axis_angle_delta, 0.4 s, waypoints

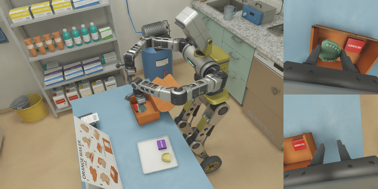R 506 -205 142, 17 0 -99, 0 -100 0, 35. L 501 55 103, 0 0 -100, 0 -100 0, 53. Base. Camera 708 1111 1165, -16 -73 -66, -95 30 -11

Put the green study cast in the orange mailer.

right position: 0.0 0.0 0.0
left position: 0.0 0.0 -5.6; rotation: -0.53 0.08 -0.84 0.1; gripper: 5.0
base: 0.0 0.0 0.0
